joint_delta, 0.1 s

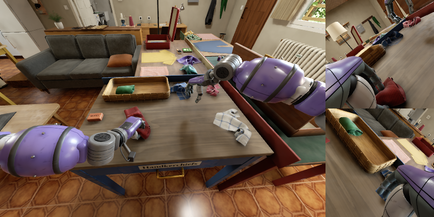R joints 105 52 -77 93 70 -56 19, 611 -200 908, 0 0 -100, 91 42 0, 52, tips 15 13 124, 21 80 125, 4 81 125, -13 81 121. L joints 104 51 -112 128 -3 -56 92, 480 75 823, 32 -13 -94, -86 37 -35, 29, tips 15 -23 124, 21 -68 125, 4 -67 125, -13 -65 122. Torso joints 384. Base. Head -5 45. Camera 182 -7 1266, 70 -6 -71, -9 -100 0

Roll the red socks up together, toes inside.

R500500500500500500500501t500500500i500500500r500500501 L499499500497501503500492t500496500i500504500m500505500r500506500 E500501
